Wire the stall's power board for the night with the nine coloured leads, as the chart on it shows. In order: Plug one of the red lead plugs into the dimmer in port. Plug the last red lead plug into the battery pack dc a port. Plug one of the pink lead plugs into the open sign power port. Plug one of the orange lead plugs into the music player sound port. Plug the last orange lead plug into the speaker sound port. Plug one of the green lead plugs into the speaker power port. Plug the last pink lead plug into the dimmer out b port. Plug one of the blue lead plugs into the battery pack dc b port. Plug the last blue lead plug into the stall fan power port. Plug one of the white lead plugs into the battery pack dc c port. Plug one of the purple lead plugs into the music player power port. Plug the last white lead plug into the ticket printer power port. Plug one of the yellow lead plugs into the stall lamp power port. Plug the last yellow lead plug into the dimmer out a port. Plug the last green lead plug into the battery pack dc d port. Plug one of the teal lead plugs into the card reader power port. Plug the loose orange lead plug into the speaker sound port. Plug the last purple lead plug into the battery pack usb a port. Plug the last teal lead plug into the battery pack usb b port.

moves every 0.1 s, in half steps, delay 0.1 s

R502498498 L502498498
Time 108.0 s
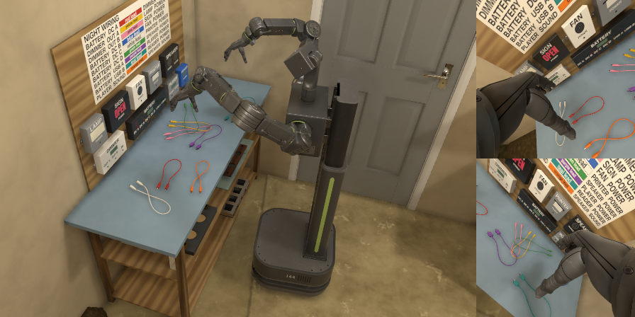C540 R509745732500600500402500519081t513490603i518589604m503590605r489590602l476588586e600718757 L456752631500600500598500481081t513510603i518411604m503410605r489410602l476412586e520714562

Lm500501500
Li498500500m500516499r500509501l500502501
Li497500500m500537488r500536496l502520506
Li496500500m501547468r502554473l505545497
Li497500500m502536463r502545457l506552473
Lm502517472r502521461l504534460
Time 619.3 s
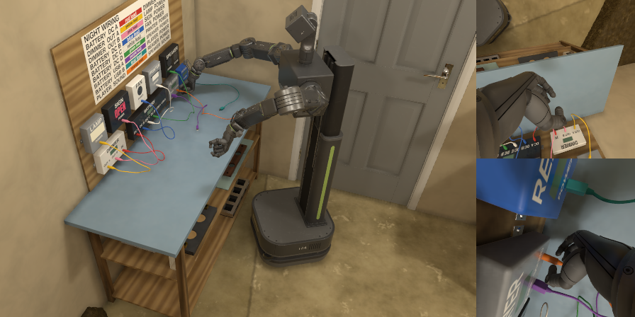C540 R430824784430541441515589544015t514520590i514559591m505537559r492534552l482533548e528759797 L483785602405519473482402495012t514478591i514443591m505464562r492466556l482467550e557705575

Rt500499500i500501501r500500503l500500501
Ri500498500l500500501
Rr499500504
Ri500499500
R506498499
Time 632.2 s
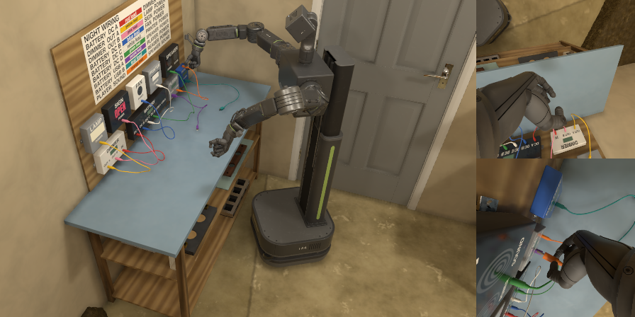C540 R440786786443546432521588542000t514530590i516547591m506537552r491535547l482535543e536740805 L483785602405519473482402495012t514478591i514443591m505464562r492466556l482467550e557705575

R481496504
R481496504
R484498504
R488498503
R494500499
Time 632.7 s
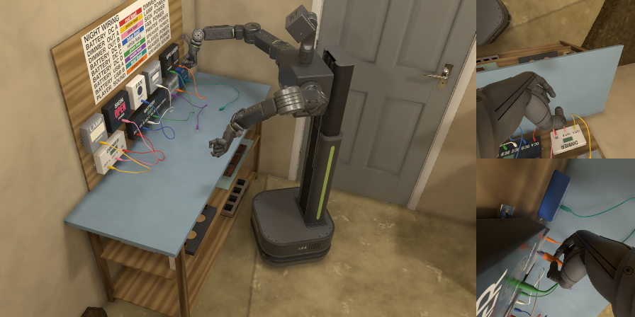C540 R435787787443547432521588543000t514530590i516547591m506537552r491535547l482535543e532740802 L482785602405519473482402495012t514478591i514443591m505464562r492466556l482467550e557705575

R498500498
R500496500
R500492502
R499494504
R497498503
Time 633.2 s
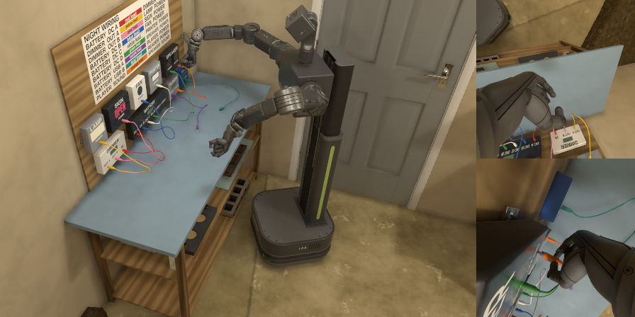C540 R434786787443547432521588543000t514529590i516547591m506537552r491535547l482535543e530740801 L483785602405519473482402495012t514478591i514443591m505464562r492466556l482467550e557705575

R491498504
R487498505t506522485i506479483r500501500e480494486 Le498502500
R483498506
R481498506
R483498508
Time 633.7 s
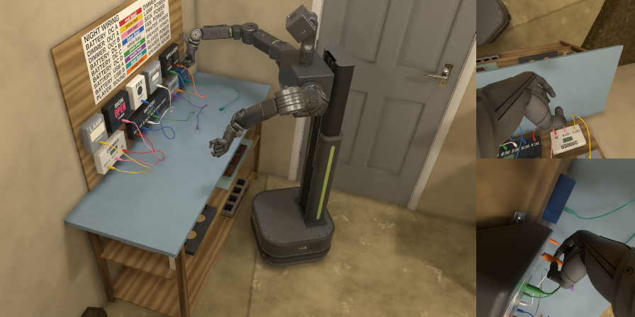C540 R432786788443547432521588543000t514529590i515547591m506537552r491536547l482535543e528739800 L483785602405519473482402495012t514478591i514443591m505464562r492466556l482467550e557705575

R481500506
hold
hold
R497500503t505522485i505479483
R500500500
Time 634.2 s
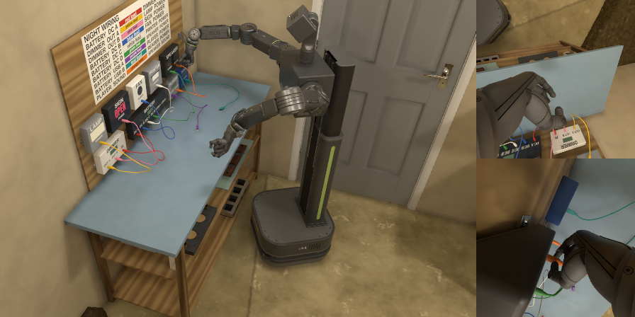C540 R431786789443547433521588543000t513530590i515547591m506537552r491536547l482535543e526739798 L483785602405519473482402495012t514478591i514443591m505464562r492466556l482467550e557705575

R504500499
R506500499
R506500499
hold
hold
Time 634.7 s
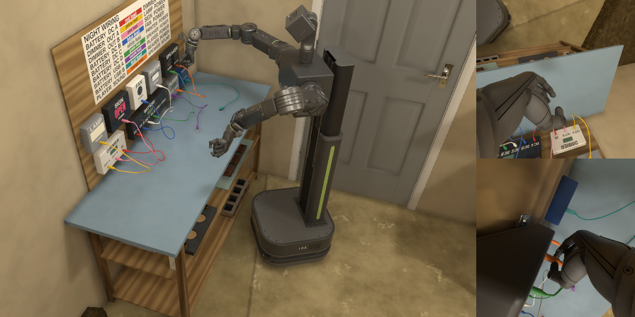C540 R431786789443547433521588543000t513529590i516547591m506537552r491536547l482535543e527739799 L482785602405519473482402495012t514478591i514443591m505464562r492466556l482467550e557705575

R504498499
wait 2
Rt502512493i502488492 L505498497507494503500t499505500i499495500
Rt500500499i500499500 L511498493515488505500
Rt500499500i500501500 L518500488528476508500t500504500
Rt500499500i499502500 L523500483540464511500
R505498497t500499500 L528500477551454515500
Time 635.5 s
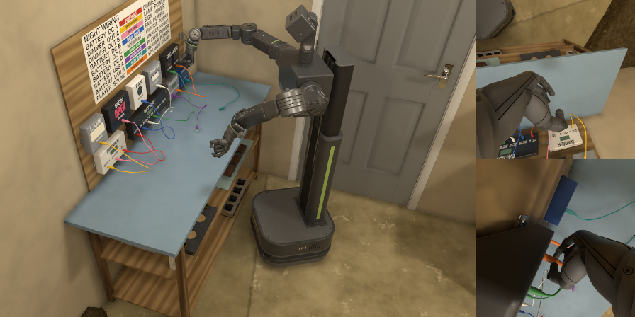C540 R431786789443547433521588543003t513527590i516548592m506537552r491536547l482535543e527739799 L484785601407519469485402486019t513482591i514439591m505464562r492466556l482467550e559706572

R510498498t500498500i499502500 L535500474557448516500
R516496498t500492501i499509500m500499504r500498502l500499503 L540500470561446515500
R525494501t500488500i499513500m500499505r500498503 L544500467561444515500
R534490505t500491500i499510500m500500505r500498505l501498505 L550498466561442515500
R542488511t501501500i500501500m500500505r500500504l500499503 L553498463558440513500
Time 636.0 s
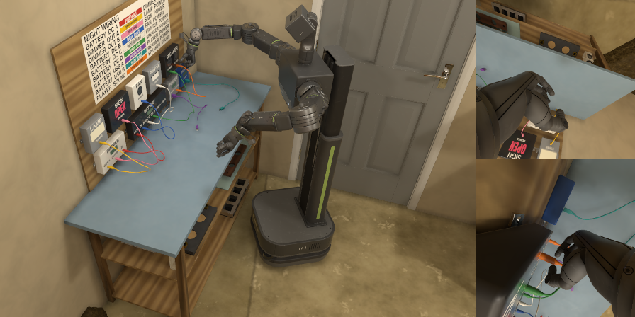C540 R433786789443547433521588543014t513520591i514556592m506537555r491535549l481535545e529739801 L491785595421528446507416446019t514483591i514438591m505464562r492466556l482467550e573717563

R553484517t501505500m500500505r500500503l500500502 L559498460556438514500
R564482518500498502500t500502500m500500504r500500504l500499503 L562498457556438512500
R576482509502494502500t500500499i500499499 L565498452554436512500
R586482491505490503500t500505499i501494498m499500500r500500501l501499501 L571498451554436512500
R592490461509482504500t500501500i500499500m500500501r500500501l501500501 L576498448552436513500e616642521
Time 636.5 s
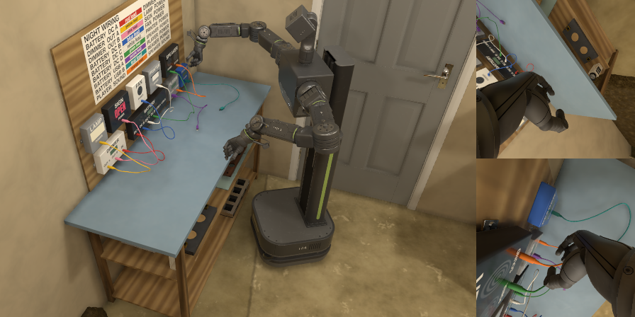C540 R445783791443547433520588544015t514519590i514558592m505537562r491534555l482533550e541740807 L504785586446549432543446427019t514483591i514438591m505464562r492466556l482467550e594734556

R593498432513478505500t500502499i500497499l501500500 L580498445550434513500
R588508402518472508500t500500501i499502501 L585500440548432514500
R580516381518470508500 L589500439546432514500
R568522366520468508500t500500501 L592500438547430516500e594588571
R558524358520466508500 L596498437545430518500e592572578
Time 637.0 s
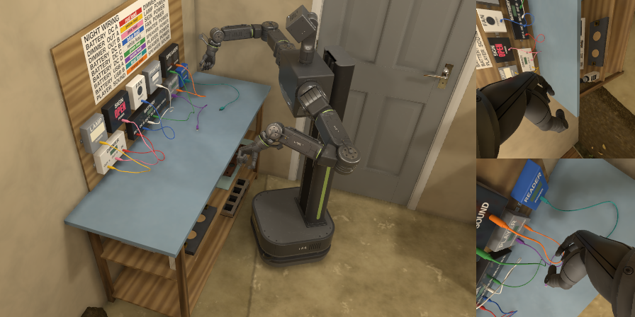C540 R463784777451552430509583555011t514522591i514556591m505537563r492534556l482533550e556741812 L521786574473571435579478443019t514483591i514438591m505464562r492466556l482467550e618764564

R548526352521464510500 L602498436543430519500e591552582
R539528347521462512500 L606498435542430521500e588542587
R531530347523462511500 L609498436540430522500e579542593
R524528347523462511500 L611498438540430524500e565546596
R521528351523464509500e385492444 L613498439539430526500e555544598
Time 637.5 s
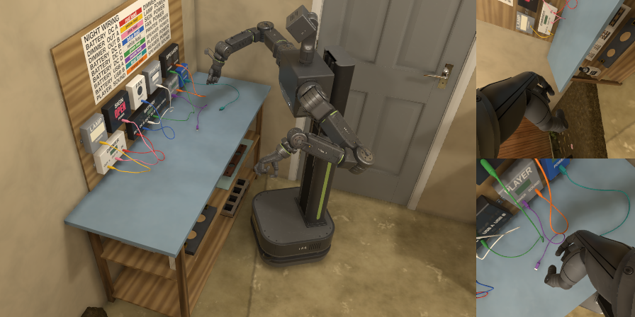C540 R472790745465561429488573568012t514522591i514556592m506537563r492534556l482533550e547741809 L542786561490588454599504486019t514483591i514438591m505464562r492466556l482467550e637777582

R519528358521466510500e382492435 L616500443540430530500e559522597
R516522380518470508500e396492431 L619498446540432532500e552514595
R514518400514478507500e414498438 L621498448540432532500
R511512432509486504500e442500452 L624498451539434534500
R508508455505492503500 L624500457539434536500
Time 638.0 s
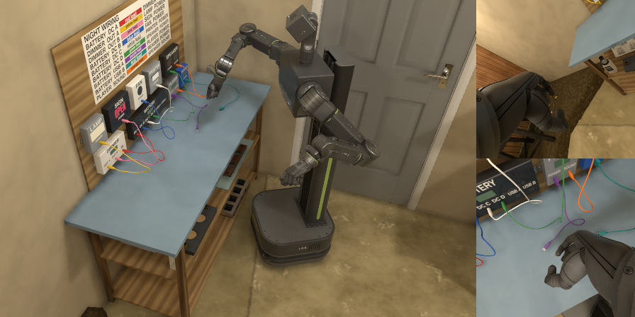C540 R476796717478570432467560572012t514522591i514556592m506537563r492534556l482533550e524740797 L566786550487597478590521539019t514483591i514438591m505464562r492466556l482467550e649783602

L625500461539436538500
L624502468541436538500
L622502470541438538500e524494558
L621504474542438540500e527486553
L620504479540440540500e521488548
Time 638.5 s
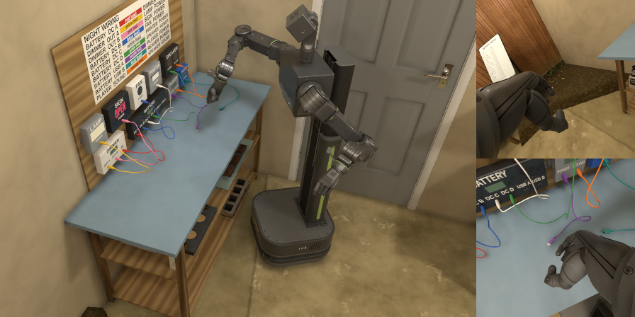C540 R477797711479571433464558573012t514522591i514556592m505537563r492534556l482533550e519740793 L591787542466594497554522581019t514483591i514438591m505464562r492466556l482467550e651787618

L619504483540440542500
R500500500 L616506488540440542500
L611506491542440542500
L608508496542440542500
L602510499542440542500
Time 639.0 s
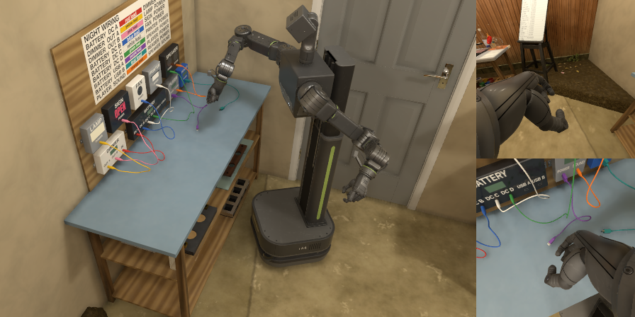C540 R477797711479571432464559573012t514522591i514556592m506537563r492534556l482533550e519740793 L615788539439579503509503600019t514483591i514438591m505464562r492466556l482467550e655786627

L595510501540442540500
L583508504537448535500
L564508504529460528500
L546504502520472518500
L525502501510484510500
